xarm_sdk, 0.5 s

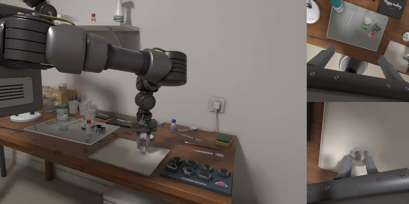R 530 -257 806, 0 0 -100, -67 74 0, 30. L 425 201 1161, 25 7 -97, 28 -96 0, 110. Base. Camera -191 -743 1209, 83 51 -22, 54 -84 6
right.set_servo_cartesian([530.4, -256.8, 806.0, -179.9, 0.0, -137.8])
right.set_gripper_position(233)
left.set_servo_cartesian([424.8, 200.9, 1160.9, -180.0, -15.0, 16.2])
left.set_gripper_position(850)
base.move(0.0, 0.0, 0.0)

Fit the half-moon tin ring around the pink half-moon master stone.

right.set_servo_cartesian([525.7, -348.5, 833.6, -180.0, 0.0, -124.2])
right.set_gripper_position(212)
left.set_servo_cartesian([424.7, 201.0, 1160.9, -180.0, -15.0, 16.2])
